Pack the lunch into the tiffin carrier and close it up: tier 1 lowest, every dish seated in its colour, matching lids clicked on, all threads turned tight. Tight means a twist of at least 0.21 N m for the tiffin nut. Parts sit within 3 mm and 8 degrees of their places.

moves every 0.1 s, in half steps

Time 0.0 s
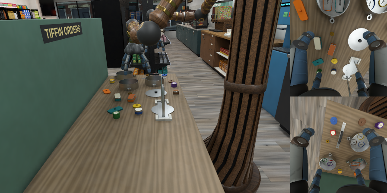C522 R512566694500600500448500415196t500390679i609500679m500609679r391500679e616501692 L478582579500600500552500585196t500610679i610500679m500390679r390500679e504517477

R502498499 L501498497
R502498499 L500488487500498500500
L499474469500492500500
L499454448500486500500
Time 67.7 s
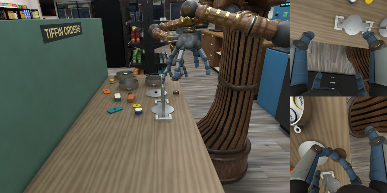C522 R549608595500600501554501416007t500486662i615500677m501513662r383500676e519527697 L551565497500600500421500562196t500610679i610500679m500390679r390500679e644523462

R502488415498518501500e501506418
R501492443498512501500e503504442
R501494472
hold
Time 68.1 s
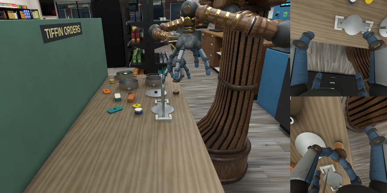C522 R549607584500600502548501412007t500486662i615500677m501513662r383500676e519528683 L551565497500600500421500562196t500610679i610500679m500390679r390500679e644523462

R499498503496500502500
hold
hold
hold
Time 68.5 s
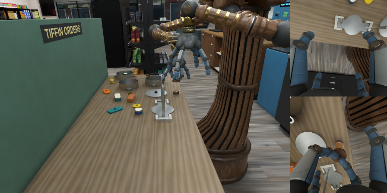C522 R549607584500600500548500412007t500486662i615500677m501513662r383500676e519528684 L551565497500600500421500562196t500610679i610500679m500390679r390500679e644523462

R503518501
R503538501
R501550502
R501554502
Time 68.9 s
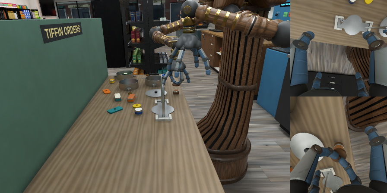C522 R549616584500600500548500412007t500486662i615500677m501513662r383500676e520532683 L551565497500600500421500562196t500610679i610500679m500390679r390500679e644523462

R501546502e505520497
R504534503
R501516502
hold
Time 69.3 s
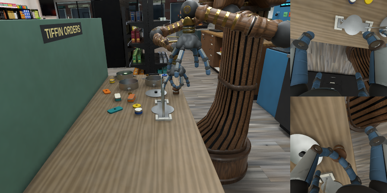C522 R549622584500600500548500412007t500486662i615500677m501513662r383500676e521536683 L551565497500600500421500562196t500610679i610500679m500390679r390500679e644523462

hold
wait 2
R504506503
R504514503
R501516502
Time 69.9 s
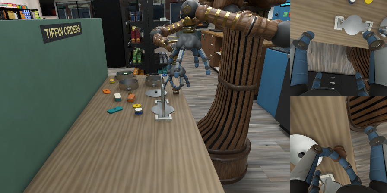C522 R549624584500600500548500412007t500486662i615500677m501513662r383500676e521537683 L551565497500600500421500562196t500610679i610500679m500390679r390500679e644523462

R501514502
R503516501
R503518501
R501526502
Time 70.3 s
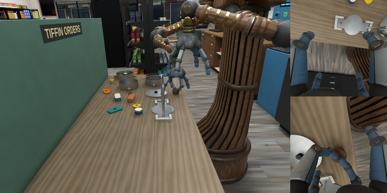C522 R549626584500600500548500412007t500486661i615500677m501513661r383500676e522538683 L551565497500600500421500562196t500610679i610500679m500390679r390500679e644523462

R501532502
R501532502
R501528502
R501520502
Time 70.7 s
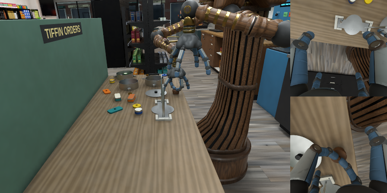C522 R549627584499600500548500412008t500486659i615500677m501513659r383500676e522539683 L551565498500600500422500562196t500610679i610500679m500390679r390500679e644523462

R501510502
R501500502e499496498
R501492502e497490499
R503486501e498492496
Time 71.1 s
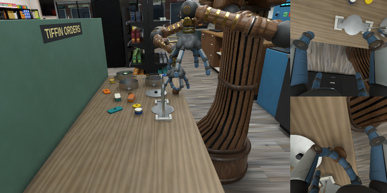C522 R549626584500600500548500412007t500486661i615500677m501513661r383500676e522538683 L551565497500600500421500562196t500610679i610500679m500390679r390500679e644523462

R504478503e496486500
R504472503m499489492r501500501e496484500
R502468504
R501464502
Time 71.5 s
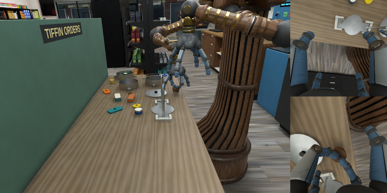C522 R549621584500600500548500412007t500486661i615500677m501513662r384500677e521535683 L551565497500600500421500562196t500610679i610500679m500390679r390500679e644523462

R501464502
R503468501
R503476501
R503486501
